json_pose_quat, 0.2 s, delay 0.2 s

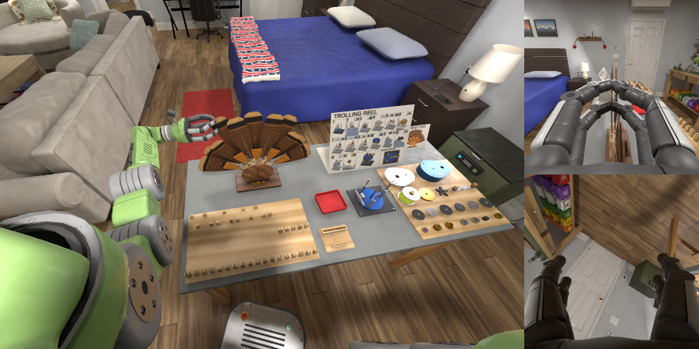R 180 -759 277, 11 -63 -77, 63 64 -44, 126, tips 18 -74 147, 18 74 147, -18 74 147, -18 -74 147. L 647 310 340, 38 -92 8, -92 -38 -2, 0, tips 19 5 145, 18 -6 145, -18 -5 146, -18 5 145. Base. Head 12 52. Camera 107 15 803, 60 13 -79, 21 -98 0
{"right": {"position": [0.180, -0.759, 0.277], "rotation": [0.164, 0.299, 0.891, -0.300], "gripper": 0.126, "thumb": [0.018, -0.074, 0.147], "index": [0.018, 0.074, 0.147], "middle": [-0.018, 0.074, 0.147], "ring": [-0.018, -0.074, 0.147]}, "left": {"position": [0.647, 0.310, 0.340], "rotation": [0.401, 0.560, -0.384, 0.614], "gripper": 0.000, "thumb": [0.019, 0.005, 0.145], "index": [0.018, -0.006, 0.145], "middle": [-0.018, -0.005, 0.146], "ring": [-0.018, 0.005, 0.145]}, "base": [0.000, 0.000, 0.000], "head": [0.208, 0.906]}

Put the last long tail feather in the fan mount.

{"right": {"rotation": [0.164, 0.300, 0.891, -0.299]}, "left": {"position": [0.649, 0.303, 0.326], "thumb": [0.019, -0.024, 0.125], "index": [0.017, 0.037, 0.108], "middle": [-0.019, 0.037, 0.109], "ring": [-0.019, -0.037, 0.110]}, "head": [0.207, 0.906]}
